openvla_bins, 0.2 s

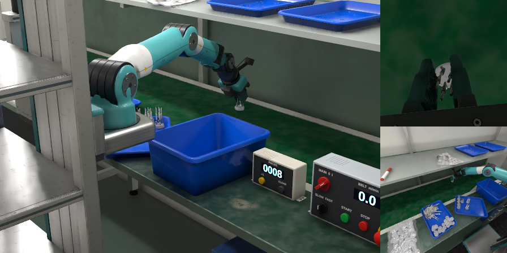R 185 -109 2091, 39 60 70, 76 23 -61, 19. Camera 726, -2 -93 -36

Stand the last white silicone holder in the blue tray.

126 118 123 128 128 128 49
